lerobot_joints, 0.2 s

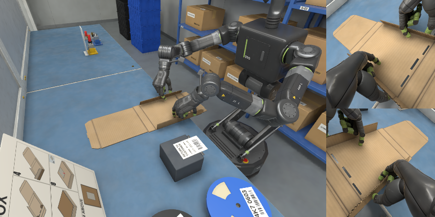R joints 76 25 -54 79 66 -79 21, 604 -81 822, -26 14 -95, 88 44 -17, 24, tips 13 18 125, 16 71 126, 6 44 70, -10 40 62, -21 39 56. L joints 73 25 -49 80 64 -80 19, 605 91 823, -24 -15 -96, -88 45 15, 53, tips 9 -1 124, 18 -95 125, 6 -44 71, -10 -41 63, -21 -39 57. Torso joints 179. Base. Camera 1010 630 1386, -37 -69 -62, -89 46 2
{"right_j1.pos": 75.6, "right_j2.pos": 25.1, "right_j3.pos": -53.8, "right_j4.pos": 78.7, "right_j5.pos": 66.3, "right_j6.pos": -79.0, "right_j7.pos": 21.4, "right_grip.pos": 25, "right_thumb_x.pos": 13.5, "right_thumb_y.pos": 17.9, "right_thumb_z.pos": 124.9, "right_index_x.pos": 16.3, "right_index_y.pos": 70.6, "right_index_z.pos": 125.8, "right_middle_x.pos": 6.1, "right_middle_y.pos": 43.8, "right_middle_z.pos": 69.8, "right_ring_x.pos": -9.8, "right_ring_y.pos": 40.0, "right_ring_z.pos": 62.1, "right_little_x.pos": -20.9, "right_little_y.pos": 39.2, "right_little_z.pos": 56.3, "left_j1.pos": 72.7, "left_j2.pos": 25.5, "left_j3.pos": -48.9, "left_j4.pos": 80.0, "left_j5.pos": 64.0, "left_j6.pos": -80.4, "left_j7.pos": 18.9, "left_grip.pos": 56, "left_thumb_x.pos": 9.2, "left_thumb_y.pos": -1.0, "left_thumb_z.pos": 124.1, "left_index_x.pos": 18.1, "left_index_y.pos": -94.9, "left_index_z.pos": 125.4, "left_middle_x.pos": 6.2, "left_middle_y.pos": -43.8, "left_middle_z.pos": 71.3, "left_ring_x.pos": -9.9, "left_ring_y.pos": -40.5, "left_ring_z.pos": 63.0, "left_little_x.pos": -21.0, "left_little_y.pos": -39.2, "left_little_z.pos": 57.0, "t1.pos": 178.6, "forward.pos": 0.0, "left.pos": 0.0, "turn_left.pos": 0.0}

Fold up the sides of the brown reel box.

{"right_j1.pos": 74.6, "right_j2.pos": 26.6, "right_j3.pos": -52.1, "right_j4.pos": 76.7, "right_j5.pos": 71.8, "right_j6.pos": -78.6, "right_j7.pos": 10.6, "right_grip.pos": 34, "right_thumb_x.pos": 15.3, "right_thumb_y.pos": 12.2, "right_thumb_z.pos": 124.4, "right_index_x.pos": 15.3, "right_index_y.pos": 81.8, "right_index_z.pos": 125.4, "right_middle_x.pos": 6.1, "right_middle_y.pos": 43.3, "right_middle_z.pos": 74.8, "right_ring_x.pos": -9.8, "right_ring_y.pos": 40.5, "right_ring_z.pos": 65.1, "right_little_x.pos": -20.9, "right_little_y.pos": 38.8, "right_little_z.pos": 58.7, "left_j1.pos": 72.0, "left_j2.pos": 26.7, "left_j3.pos": -47.4, "left_j4.pos": 77.3, "left_j5.pos": 69.8, "left_j6.pos": -81.0, "left_j7.pos": 8.7, "left_grip.pos": 34, "left_thumb_x.pos": 15.3, "left_thumb_y.pos": -9.7, "left_thumb_z.pos": 124.8, "left_index_x.pos": 16.0, "left_index_y.pos": -83.7, "left_index_z.pos": 126.4, "left_middle_x.pos": 6.1, "left_middle_y.pos": -43.8, "left_middle_z.pos": 68.8, "left_ring_x.pos": -9.9, "left_ring_y.pos": -41.0, "left_ring_z.pos": 61.0, "left_little_x.pos": -21.0, "left_little_y.pos": -39.7, "left_little_z.pos": 55.5, "t1.pos": 178.2, "forward.pos": 0.3, "left.pos": -0.1, "turn_left.pos": 0.0}
